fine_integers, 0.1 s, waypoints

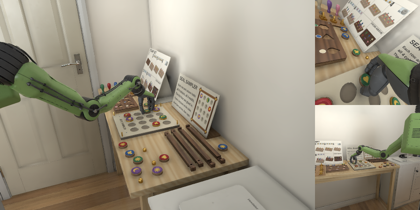R 700 -174 29, 0 0 -100, 100 -5 0, 47, tips 15 15 125, 24 78 126, 6 77 125, -10 41 61. Base. Camera -230 -954 561, 74 56 -39, 58 -81 -7
70033,-17377,2882,-22738,-21670,-8,4721,1454,1544,12452,2444,7789,12562,606,7741,12530,-1013,4125,6110,0,0,0

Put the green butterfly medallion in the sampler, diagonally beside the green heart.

69953,-17320,3968,-22835,-21575,-31,4743,1469,1486,12451,2443,7810,12559,601,7771,12524,-1012,4008,6559,-3,0,12
